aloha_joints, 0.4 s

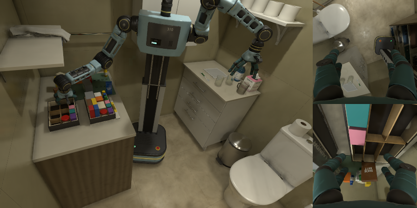R joints 8 27 25 70 -5 -101 24, 301 -590 107, -38 -25 -89, 54 -84 0, 84, tips 19 -50 131, 19 50 131, -19 50 131, -19 -50 131. L joints 147 -13 119 115 -141 -65 15, 326 465 459, 0 0 -100, 0 -100 0, 112, tips 19 66 131, 19 -66 131, -19 -66 131, -19 66 131. Torso joints 920. Base. Camera 1164 -81 863, -77 8 -64, 0 99 13
[2.565, -0.235, 2.070, 2.004, -2.457, -1.135, 0.270, 1.00, 0.019, 0.066, 0.131, 0.019, -0.066, 0.131, -0.019, -0.066, 0.131, -0.019, 0.066, 0.131, 0.137, 0.467, 0.442, 1.217, -0.080, -1.760, 0.417, 0.75, 0.019, -0.050, 0.131, 0.019, 0.050, 0.131, -0.019, 0.050, 0.131, -0.019, -0.050, 0.131, 0.920, 0.000, 0.000, 0.000]

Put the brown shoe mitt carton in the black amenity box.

[2.563, -0.235, 2.071, 2.002, -2.456, -1.135, 0.272, 1.00, 0.019, 0.066, 0.131, 0.019, -0.066, 0.131, -0.019, -0.066, 0.131, -0.019, 0.066, 0.131, -0.143, 0.563, 0.648, 1.400, 0.047, -1.717, 0.156, 0.76, 0.019, -0.050, 0.131, 0.019, 0.051, 0.131, -0.019, 0.049, 0.131, -0.019, -0.050, 0.131, 0.920, 0.000, 0.000, 0.000]
